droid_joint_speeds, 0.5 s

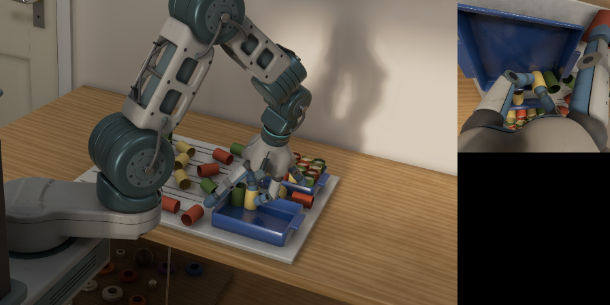R joints 66 -31 21 119 -18 38 -75, 460 -278 57, 16 19 -97, 60 76 25, 2, tips 0 -10 158, 119 0 143, 0 11 157, -119 0 143. Torso joints 536. Base. Camera -736 -620 764, 85 29 -44, 37 -93 9

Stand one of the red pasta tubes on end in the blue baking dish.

[0.02, 0.02, 0.01, -0.01, -0.07, 0.00, 0.00, 0.94, 0.000, -0.004, 0.000, 0.007, 0.000, -0.009, 0.000, 0.003, 0.001, -0.007, 0.000, -0.009, 0.000, 0.000, 0.000, 0.000]
